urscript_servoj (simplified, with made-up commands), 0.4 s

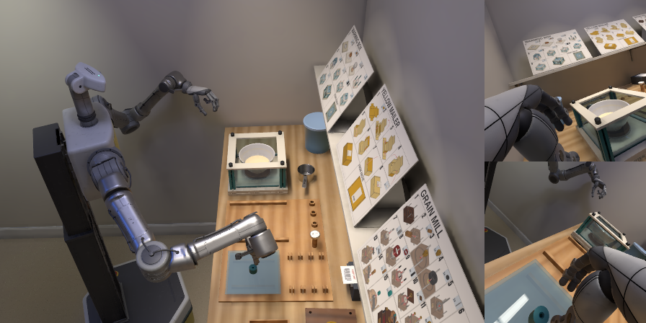R joints 11 77 -5 90 118 -85 -77, 488 -541 107, 2 8 -100, 15 98 8, 45, tips 14 20 134, 26 82 136, 7 82 135, -11 43 72. L joints 16 43 7 127 72 -68 13, 588 263 237, 20 -52 -83, -81 40 -44, 40, tips 14 -23 134, 26 -79 135, 7 -79 135, -11 -43 71. Torso joints 772. Base. Camera 139 -1576 1432, 24 74 -63, 93 -35 -6
right: servoj([0.1893, 1.3451, -0.0866, 1.5684, 2.0565, -1.4828, -1.3428])
right: rq_move(143)
right: set_thumb([0.014, 0.020, 0.134])
right: set_index([0.026, 0.082, 0.136])
right: set_middle([0.007, 0.082, 0.135])
right: set_ring([-0.011, 0.043, 0.072])
left: servoj([0.2874, 0.7421, 0.1166, 2.2203, 1.2611, -1.1955, 0.2267])
left: rq_move(157)
left: set_thumb([0.014, -0.023, 0.134])
left: set_index([0.026, -0.079, 0.135])
left: set_middle([0.007, -0.079, 0.135])
left: set_ring([-0.011, -0.043, 0.071])
set_torso([0.772])
set_base([0.000, 0.000, 0.0000])

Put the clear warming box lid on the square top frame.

right: servoj([0.1910, 1.3325, -0.1180, 1.5354, 2.0274, -1.5087, -1.4043])
right: set_thumb([0.013, 0.020, 0.134])
right: set_ring([-0.011, 0.044, 0.071])
set_base([0.000, 0.000, -0.0002])
